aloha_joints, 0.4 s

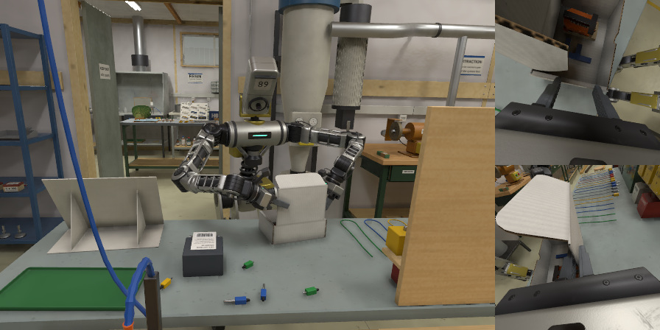R joints 54 34 -47 77 114 -70 -66, 524 -68 155, 1 90 -43, 100 -1 0, 8. L joints 84 49 -95 100 106 -59 -48, 448 120 85, -2 -50 -87, -100 3 0, 60. Torso joints 402. Base. Camera 1406 -538 550, -91 34 -25, 34 94 2
[1.460, 0.856, -1.654, 1.741, 1.858, -1.038, -0.837, 0.55, 0.944, 0.595, -0.818, 1.351, 1.985, -1.220, -1.153, 0.07, 0.402, 0.000, 0.000, 0.000]

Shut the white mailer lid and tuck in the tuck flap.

[1.451, 0.855, -1.658, 1.737, 1.852, -1.031, -0.841, 0.54, 0.942, 0.592, -0.815, 1.344, 1.989, -1.223, -1.160, 0.75, 0.402, 0.000, 0.000, 0.000]
